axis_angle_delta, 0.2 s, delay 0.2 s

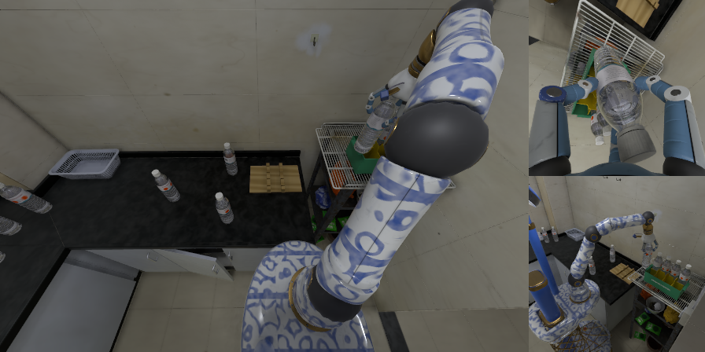R 528 -235 524, 27 -1 -96, 96 -2 27, 57, tips 0 -38 146, 33 18 147, -30 17 146. Base. Head 0 52. Camera 16 151 850, 62 0 -78, 0 -100 0

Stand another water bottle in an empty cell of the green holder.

position: 0.3 -5.1 0.8; rotation: 0.00 0.45 -0.89 1.1; gripper: 4.2; thumb: 0.0 0.9 -0.3; index: -1.6 -0.6 -0.4; middle: 1.3 -0.4 -0.4
head: -0.1 -0.1
